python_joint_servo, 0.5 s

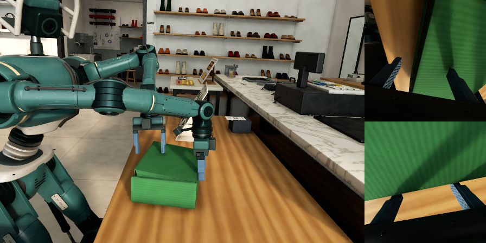R joints 94 -2 -113 43 -74 75 43, 607 -18 79, 8 -1 -100, 0 100 -1, 90. L joints 113 28 -119 114 -82 50 -10, 412 40 112, 12 -25 -96, 99 0 12, 86. Torso joints 354. Base. Camera 634 -893 484, -11 96 -26, 99 13 5
right.servo_j([1.641, -0.037, -1.964, 0.744, -1.285, 1.309, 0.749])
right.gripper.move(0.090)
left.servo_j([1.970, 0.488, -2.080, 1.994, -1.439, 0.878, -0.171])
left.gripper.move(0.086)
torso.move(0.354)
base.move(0.000, 0.000, 0.000)

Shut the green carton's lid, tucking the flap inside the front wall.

right.servo_j([1.638, -0.041, -1.963, 0.734, -1.284, 1.310, 0.743])
left.servo_j([1.911, 0.476, -2.087, 1.950, -1.411, 0.877, -0.215])
left.gripper.move(0.085)
